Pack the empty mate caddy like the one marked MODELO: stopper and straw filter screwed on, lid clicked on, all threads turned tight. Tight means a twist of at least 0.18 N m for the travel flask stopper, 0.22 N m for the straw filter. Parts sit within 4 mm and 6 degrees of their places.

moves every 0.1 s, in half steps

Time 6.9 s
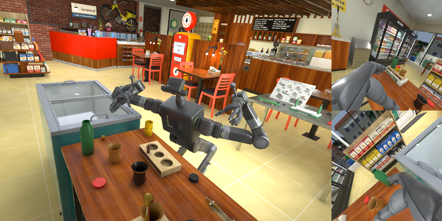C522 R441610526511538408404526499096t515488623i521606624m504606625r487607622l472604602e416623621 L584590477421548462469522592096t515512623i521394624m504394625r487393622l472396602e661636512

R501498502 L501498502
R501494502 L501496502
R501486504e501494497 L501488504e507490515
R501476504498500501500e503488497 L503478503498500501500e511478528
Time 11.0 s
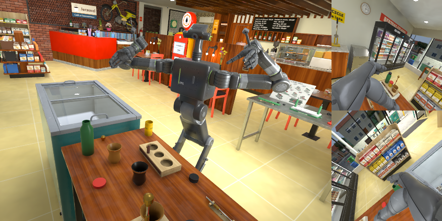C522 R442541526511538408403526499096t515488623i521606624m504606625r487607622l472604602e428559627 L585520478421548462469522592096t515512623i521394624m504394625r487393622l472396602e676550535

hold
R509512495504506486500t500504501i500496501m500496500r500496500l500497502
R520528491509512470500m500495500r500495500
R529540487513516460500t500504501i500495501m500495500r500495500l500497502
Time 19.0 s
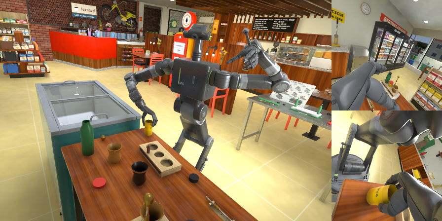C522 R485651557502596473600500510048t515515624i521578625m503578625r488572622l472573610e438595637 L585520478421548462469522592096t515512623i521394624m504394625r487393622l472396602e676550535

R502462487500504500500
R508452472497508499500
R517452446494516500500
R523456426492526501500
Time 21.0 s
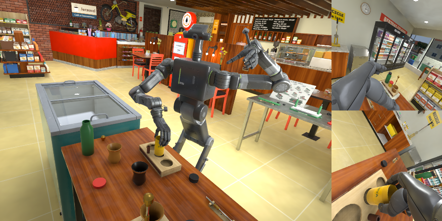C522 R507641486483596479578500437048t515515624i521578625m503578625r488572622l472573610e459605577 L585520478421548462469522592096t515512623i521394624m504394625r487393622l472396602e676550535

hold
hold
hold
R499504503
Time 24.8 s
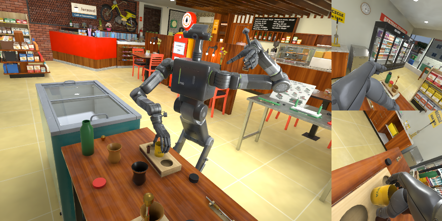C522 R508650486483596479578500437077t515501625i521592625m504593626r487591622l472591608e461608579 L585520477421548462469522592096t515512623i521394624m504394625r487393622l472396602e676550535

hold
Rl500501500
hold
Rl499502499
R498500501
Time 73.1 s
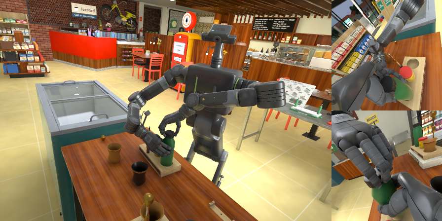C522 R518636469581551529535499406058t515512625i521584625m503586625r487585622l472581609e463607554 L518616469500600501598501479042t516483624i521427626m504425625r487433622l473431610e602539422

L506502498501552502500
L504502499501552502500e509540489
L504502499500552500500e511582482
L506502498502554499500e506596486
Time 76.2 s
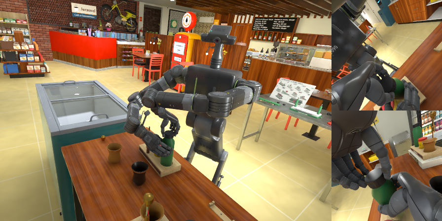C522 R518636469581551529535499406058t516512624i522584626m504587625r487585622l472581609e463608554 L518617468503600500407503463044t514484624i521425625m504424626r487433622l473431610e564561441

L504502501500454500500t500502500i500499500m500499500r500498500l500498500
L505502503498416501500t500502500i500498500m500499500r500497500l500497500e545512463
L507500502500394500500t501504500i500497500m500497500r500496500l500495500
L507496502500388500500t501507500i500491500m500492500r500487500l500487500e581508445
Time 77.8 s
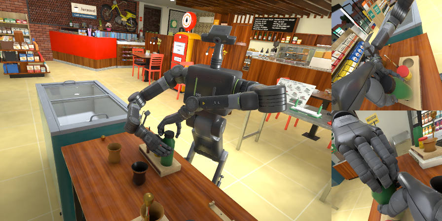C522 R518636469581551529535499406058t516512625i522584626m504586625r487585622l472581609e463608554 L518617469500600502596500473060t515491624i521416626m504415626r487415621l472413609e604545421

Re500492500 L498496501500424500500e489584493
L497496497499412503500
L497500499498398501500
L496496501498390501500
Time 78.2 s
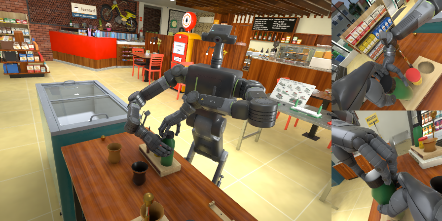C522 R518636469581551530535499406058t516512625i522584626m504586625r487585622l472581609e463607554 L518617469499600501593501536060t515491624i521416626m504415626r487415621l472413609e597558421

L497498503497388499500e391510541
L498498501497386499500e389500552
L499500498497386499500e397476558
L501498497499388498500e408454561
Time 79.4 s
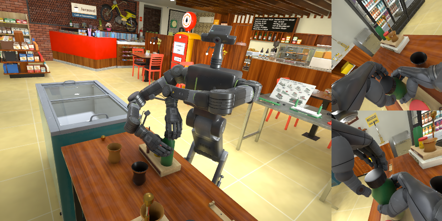C522 R518636469581551529535499406058t516512625i522584626m504586625r487585622l472581609e463607554 L517617468500600498476502597060t515491624i521416626m504415626r487415621l472413609e565557440

L502498499502502499500t500491500i500508500m500509500r500509500l500508500
L502498499502504499500t500488500i500512500m500512500r500512500l500511500
L503498501500512500500t500489500i500512500m500513500r500512500l500510500
L503498501500546500500t500501500i500501500m500501500r500505500l500506500e520474483
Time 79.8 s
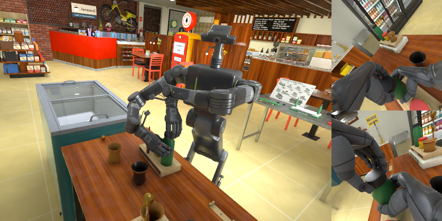C522 R518636469581551529535499406058t516512625i522584626m504586625r487585622l472581609e463607554 L517617468500600499478501598045t515484625i521424626m504424626r487426621l472423610e565557439

L503498503501584502500t500492499i500503499m501501499r500502500e536438476
L505500503501604502500t501482497i500507498m501503498
L505498503500610500500t501476495i500511498m501506498
L505498503500612500500t500478495i499512498m500507498
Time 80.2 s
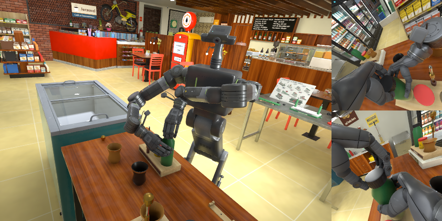C522 R518636469581551529535499406058t516512625i522584626m504586625r487585622l472581609e463607554 L517617469499600499548501587043t516482624i521424625m504424626r487429621l472427610e577547432

L505498503503612501500t500477495i499514498m500510498r500502500l500503500e600486451
L505498503503612501500t500478495i499515497
L506498500501610502500e591486471
L506498500501596502500
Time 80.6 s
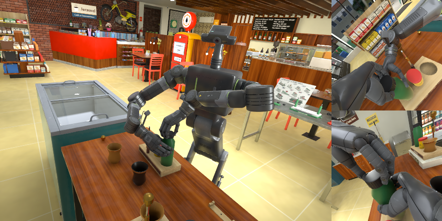C522 R518636469581551529535499406058t516512625i522584626m504586625r487585622l472581609e463607554 L518617469499600500597500524042t515481624i521425625m503424626r487431621l472430610e597544423

L504498501503578501500
L503500501502568499500
L502498499502562499500
L502498499503556501500
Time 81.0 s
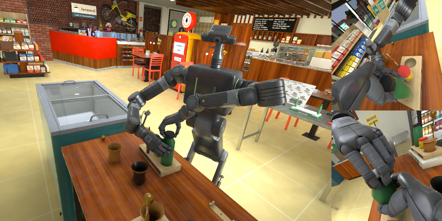C522 R518636469581551529535499406058t516512625i522584626m504586625r487585622l472581609e463607554 L518618469500600501597501476042t515481624i521425625m503424626r487431621l472430610e602538423

L500498500501552502500e506530492
L502498499500550500500e511574482
L504498499500558500500e505600484
L504498499500572500500e491620492
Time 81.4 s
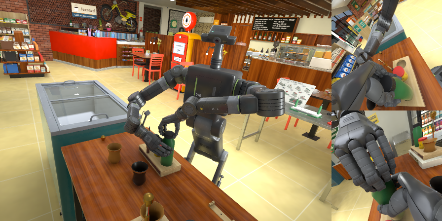C522 R518636469581551529535499406058t516512625i522584626m504586625r487585622l472581609e463608554 L518618469500600502577501437042t515482624i521425625m503424626r487431621l472430610e603550420

L504498501500586500500
L504500499501600502500
L504502499501608502500
L502498499500614500500
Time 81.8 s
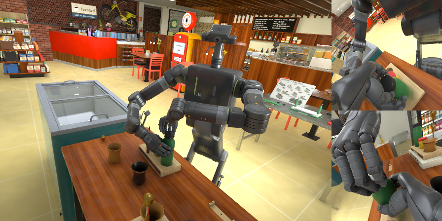C522 R518636469581551529535499406058t516512625i522584626m504586625r487585622l472581609e463607554 L518618468501600503518503402042t515482624i521425625m503424626r487431621l472430610e593566423

L500498500498614501500e397502545
L500498500498612501500
L501498497498614501500e411486556
L501498497498614501500e417470556
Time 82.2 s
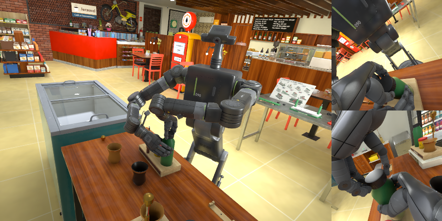C522 R518636469581551529535499406058t516512625i522584626m504586625r487585622l472581609e463607554 L518618468502600502439503421042t515482624i521425625m503424626r487431621l472430610e573566434

L501498497498610501500
L502498499498576501500
hold
Lt499477494i499513497m502509497
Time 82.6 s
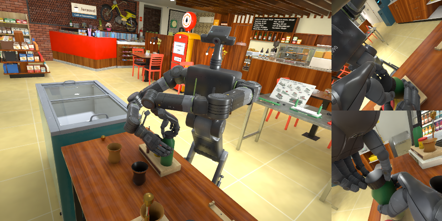C522 R518636469581551529535498406058t516512625i522584626m504586625r487585622l472581609e463608554 L517618468503600501407503464042t516482624i521425625m503424626r487431621l472430610e564563441

hold
L504496499498502501500
hold
Lt500486498i500508499m500506499
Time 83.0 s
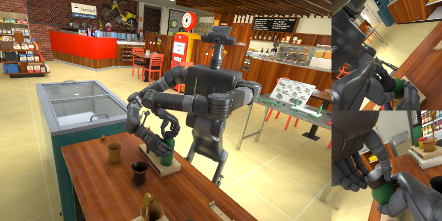C522 R518636469581551529535499406058t516512625i522584626m504586625r487585622l472581609e462608554 L518618468503600500407503465042t515482624i521425625m504424626r487431621l472430610e564563441

L503498501500498500500t500498500i500501500m500501500
L503498501500496500500t500501500i500499500m500499500r500499500l500499500e497492503
L504498499500496500500t500501500i500498500m500498500r500498500l500498500e502492499
L504498499498480501500t500501500i500498500m500498500r500497500l500497500
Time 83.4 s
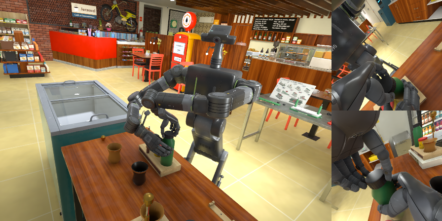C522 R518636469581551529535499406058t516512625i522584626m504586625r487585622l472581609e463607554 L518618468503600500407503463046t514484624i521424625m504423626r487431621l472429610e564561441

L504500501500442500500t501502500i500497500m500497500r500497500l500497500
L505496503500408500500t501507500i500493500m500493500r500489500l500490500e550512459
L506498500500392500500i500493500r500487500l501488500
L507498502498388501500t500504500i500496500e586510446
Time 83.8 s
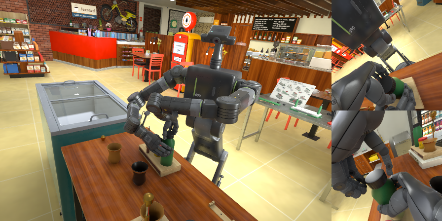C522 R518636469581551529535499406058t516512625i522584626m504586625r487584622l472581609e463608554 L518618468503600501443502418058t515490624i521417625m504416626r487420622l472418610e574564433

L505498503500388500500m500499499l500495499e591502448
Rt501536490m500488498r501494500 L504496505501388502500
L504498505501386502500
L501496504501392502500l500499500e591476469
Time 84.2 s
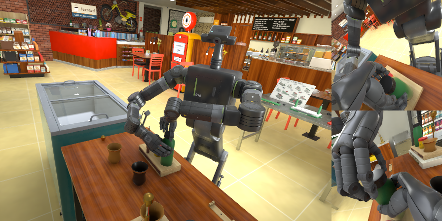C522 R518636469581551529535499406058t516512624i522583626m504586625r488584622l472581609e463607554 L518618468501600502523501403061t515491624i521416625m504415625r487416621l472414609e593564423

L501498504500404500500e565452481
Re503504497 L501498504500414500500e545434490
L501498504501424502500
L503498503501434502500
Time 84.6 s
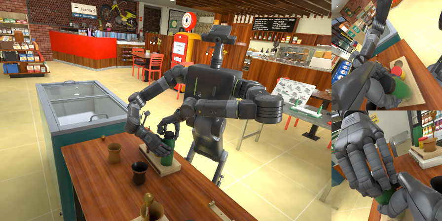C522 R518636469581551530535499406058t517511624i522583626m504586625r488584622l472581609e463608554 L518618469500600502577501436061t515491624i521416625m504415625r487416621l472413609e604552420

L501494504500440500500e504452505
L501500504499442498500e504494499
L501500504499434498500e506546492
Re500500500 L500498500500422500500e496572495
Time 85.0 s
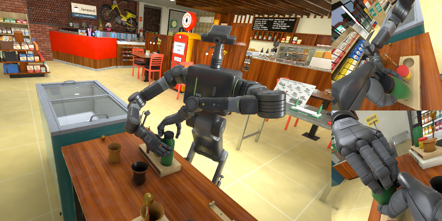C522 R518636469581551529535499406058t516512624i522583626m504586625r488584622l472581609e463608554 L518618470500600502597500477061t515491624i521416625m504415625r487415621l472413609e605551420

L497496499499414503500
L496496501498404501500
L496498501498392501500
L496498501498388501500e396518537
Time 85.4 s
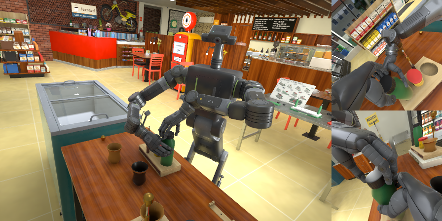C522 R518636469581551530535499406058t516511624i522583626m504586625r488584622l472581609e463608554 L517618469499600501589501546061t515491624i521416625m504415625r487415621l472413609e594560422

L497498499497388499500
L500498500497386497500e393488553
L503500501499386496500e398454562
L501496497497386499500e414462561
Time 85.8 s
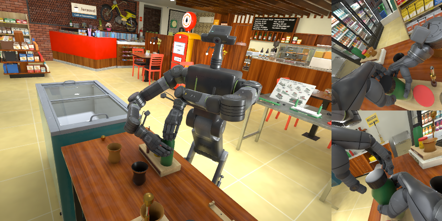C522 R518636469581551530535499406058t516512624i522583626m504586625r488584622l472581609e463608554 L517618469499600500527500596061t515491624i521416625m504415625r487415621l472413609e573558433

L503496497497394499500e438492549
L506500498499434496500
L504498501499476498500
L504496501500496500500
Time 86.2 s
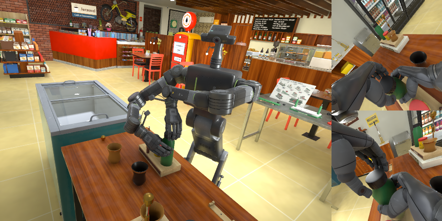C522 R518636469581551529535499406058t516512624i522583626m504586625r488584622l472581609e463608554 L517618468500600499476501597061t515491624i521416625m504415625r487415621l472413609e565558440

hold
L502498499t500497500i500503500m500503500r500503500l500503500
Lt500492500i500508500m500508500r500508500l500509500
L502498499500502500500t500488500i500512500m500512500r500512500l500512500
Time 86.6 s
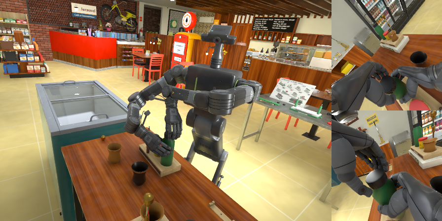C522 R518636469581551529535499406058t516512624i522583626m504586625r488584622l472581609e463608554 L517618468500600499476501597054t515488625i521419625m504419625r487419621l472417609e565558440

L503498501500504500500t500489500i500512500m500512500r500512500l500512500
L503498501500512500500t500501500i500501500m500503500r500505500l500504500
L503500501500546500500t500492499i499503499m501499500
L503500503501584502500t501482497i499508498m501500499e538440473
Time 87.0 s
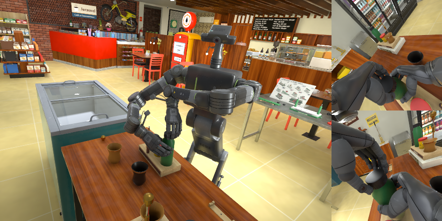C522 R518636469581551529535498406058t516511624i522583626m504586625r488584622l472581609e463608554 L516618468500600499491501600045t515484625i521424626m504425625r487429621l472427609e566556438

L505500503501604502500t501477495i499512498m501503499
L505498503500612500500m500505498
L505498503502612499500t501478495i500516497m500509498r500503500l500503500
L505498503503612501500e601488449
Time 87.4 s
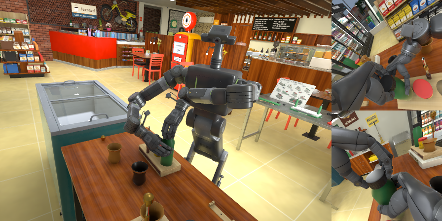C522 R518636469581551529535499406058t516511624i522583626m504586625r488584622l472581609e463608554 L517618469499600500565501576043t516481624i521423626m504424625r487429621l472427609e581547429

L505498503503612501500
L505498503501612502500e591480471
L505500503501594502500
L504498501503576501500
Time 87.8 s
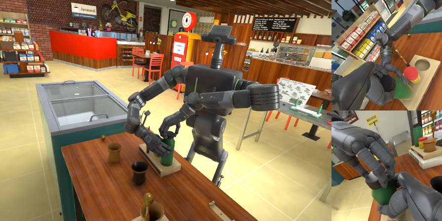C522 R518636469581551529535499406058t516511624i522583626m504586625r488584622l472581609e463608554 L518618469499600500599501515042t516481624i522424625m503424625r487431621l472429609e599543422

L503498501502570499500
L503498501502564499500
L503498501501556502500
L502498499501550502500e508526491
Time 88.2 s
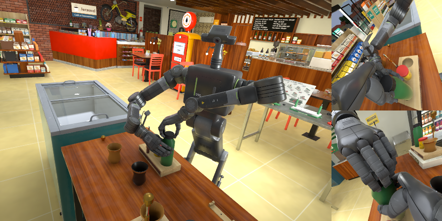C522 R518636469581551529535498406058t516511624i522583626m504586625r488584622l472581609e463608554 L518618469499600502592501462042t515481624i522424625m503424625r487431621l472429609e601536423

L502498499500550500500e511570482
L504498501500556500500e512600479
L506498500500568500500e498606488
L504498501500580500500
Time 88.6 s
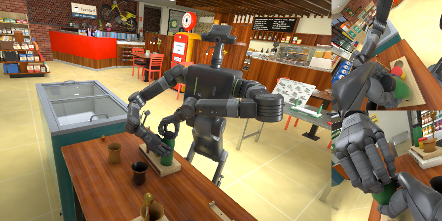C522 R518636469581551529535498406058t516511624i522583626m504586625r488584622l472581609e463608554 L518618468500600502569501428042t515481624i522424625m503424625r487431621l472429609e603555420

L504500501500594500500
L502498499500606500500e420532525
L502498499500612500500
L502498499500614500500e399504545
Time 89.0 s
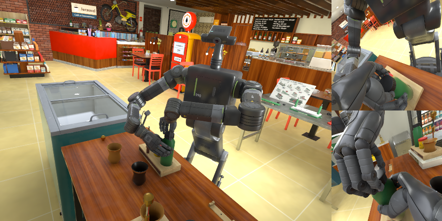C522 R518636469581551529535499406058t516511624i522583626m504586625r488584622l472581609e463608554 L518618468501600502501502400042t516482624i522424625m503424625r487431621l472429609e588564425

L504500499500612500500
L502498499498614501500t500478494e409492556
L502498499498614501500
L503498497498612501500e431482553
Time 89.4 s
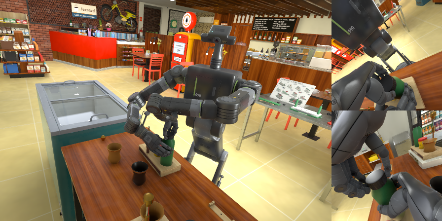C522 R518636469581551529535498406058t516511624i522583626m504586625r488584622l472581609e463608554 L518619468502600502427503432042t518482624i521424625m503425625r487431621l472429609e569564436

L503498497498586501500t496478495m501506498
L503498497498542501500t493478495
Rt498536491i498480498 Lt488478495m502505499
hold
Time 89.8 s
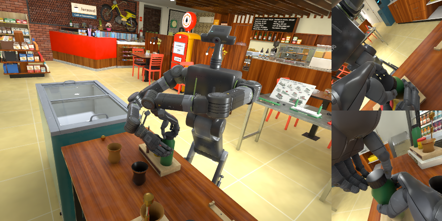C522 R518636468581551528533498406058t518512624i521584626m503586625r488584622l472581609e463608554 L518619468503600501407503464041t523481624i520424625m502426624r487431621l472429609e564562441

Lt486478494
Rt497526495i500486498m501491499r501496500 L503498501t493485497i500510498m501504499
Rt499508499i500496500m501497500r500499500 Lt498495500i500503500m500502500
Rt500499500i500501500m500501500r500501500l500501500 Lt501501500i500499500m499500500r500499500l500499500
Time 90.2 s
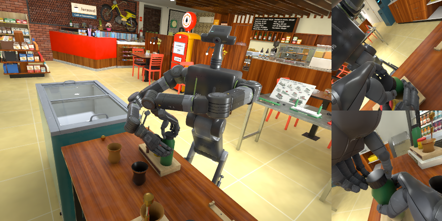C522 R518636469581551528534498406059t518511624i521584625m503586625r488584622l472581609e463608554 L518619468503600500407503463042t522482624i520425625m503425625r487431621l472429609e564562441

Rt500499500i500501500m500501500r500502500l500502500 Lt501501500i500498500m500499500r500498500l500498500
Rt500499500i500502500m500502500r500502500l500503500 Lt501501500i500498500m500498500r500497500l500497500
Rt500499500i500502500m500502500r500503500l500503500 Lt500502500i500497500m500498500r500497500l500497500
Rt500494500i500506500m500506500r500506500l501504500 Lt498506500i500494500m500494500r500492500l500492500
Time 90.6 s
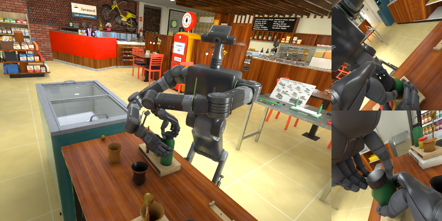C522 R518636469581551529535499406064t518508624i521587626m503589625r487586622l472584609e463608554 L518619468502600500407502464046t523484625i520422625m502423625r487428621l472426609e564562441

Rt498486499i500511500m501511500r500511500l501508499 L503498501500500500500t495508500i501494500m501493500r500487500l501489500
Rt497481499i500515500m501515501r500513499l500511497 Lt494506500
Rt498488499m501511500r500511499l500511496 Lm501497500
Rt499497500i500504500m500504500r500505500l499508496 Lt497500500l500497500
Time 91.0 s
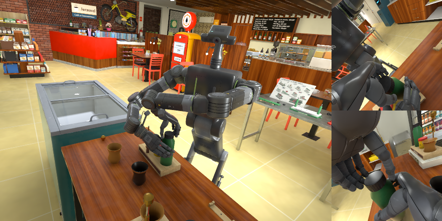C522 R518636469581551530535499406096t515490623i521602625m504604626r487601622l472596606e463608554 L518619468503600500407502464060t517491625i521416625m503416625r487416621l473415609e564562441

Ri500499501m500499500r500501500 Lt498500500
Rm500497500
Rt500501501
hold
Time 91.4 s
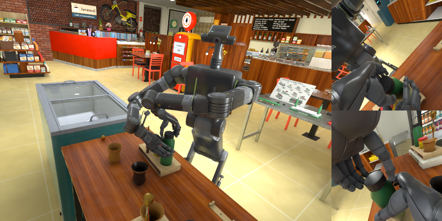C522 R518636469581551530535499406095t515491624i521600626m504602625r487602622l473597606e463608554 L518619468503600500407502464060t516491625i521416625m504416625r487416621l473413609e564562441

hold
L504494501
L504484501
R500498500 L504468501
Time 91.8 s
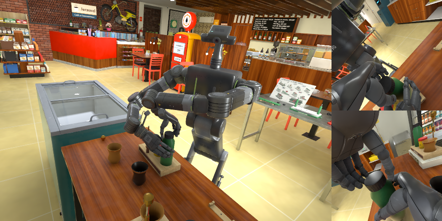C522 R518636469581551530535499406094t515492624i521600626m504602625r487602622l473597606e463608554 L518617468503600500407502464060t516491625i521416625m504416625r487416621l473413609e564561441

R491492497 L509450510498502507500
R479482492e499496498 L518440524497506516500e521458481
R464470486e491482486 L536440547493510530500e538434473
R448466481e486474481 L552446565490514535500e544426473
